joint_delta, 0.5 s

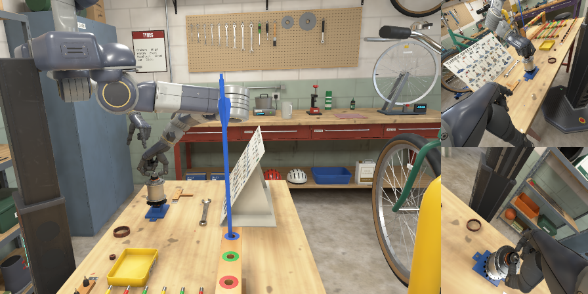R joints 27 80 -110 107 110 -58 -73, 253 -12 1003, 0 0 -100, -78 62 0, 16, tips 17 25 107, 17 69 108, 6 43 74, -10 40 66, -21 39 60. L joints 81 99 -115 99 140 -64 -76, 326 289 1058, -25 -6 -97, -24 97 0, 71, tips 15 12 123, 15 -104 124, 6 -44 74, -10 -40 66, -21 -39 60. Torso joints 712. Base. Camera -221 -1005 1393, 60 76 -26, 78 -63 -3

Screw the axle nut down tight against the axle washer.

R419498522433542382346492t501505500i501492500m500500499r500500500l500500500 L500500500501499501500499t500500500i500498500m500500500r500500500l500500500 B500500500
